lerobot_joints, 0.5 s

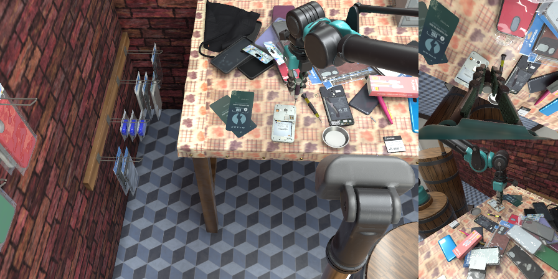R joints -79 33 122 0 90 -166, 342 623 91, 0 -1 -100, 90 -43 0, 13. Camera -354 90 1116, 32 46 -83, 76 -65 -7
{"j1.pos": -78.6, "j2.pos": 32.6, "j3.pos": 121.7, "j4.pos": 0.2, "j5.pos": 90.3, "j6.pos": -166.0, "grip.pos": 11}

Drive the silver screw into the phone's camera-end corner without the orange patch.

{"j1.pos": -79.0, "j2.pos": 33.0, "j3.pos": 122.3, "j4.pos": 0.2, "j5.pos": 90.3, "j6.pos": -165.7, "grip.pos": 0}
